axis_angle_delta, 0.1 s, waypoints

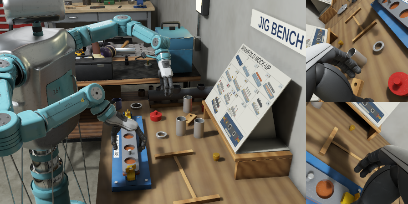R 482 -194 113, 0 0 -100, 98 22 0, 69, tips 15 5 124, 21 89 125, 4 89 125. L 508 253 135, 0 -1 -100, -54 84 0, 53, tips 15 -14 124, 21 -81 125, 4 -83 125. Base. Camera 809 -1063 713, -24 87 -43, 97 26 -1

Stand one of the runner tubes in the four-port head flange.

right position: 0.0 0.0 0.0; rotation: 0.07 0.39 -0.92 0.5; gripper: 6.9; thumb: 0.0 0.1 0.0; index: 0.0 0.0 0.0; middle: 0.0 0.0 0.0
left position: 2.2 2.1 0.1; rotation: 0.16 -0.02 0.99 2.9; gripper: 5.5; thumb: 0.0 0.2 0.0; index: 0.0 -0.1 0.0
base: 0.0 0.0 0.0
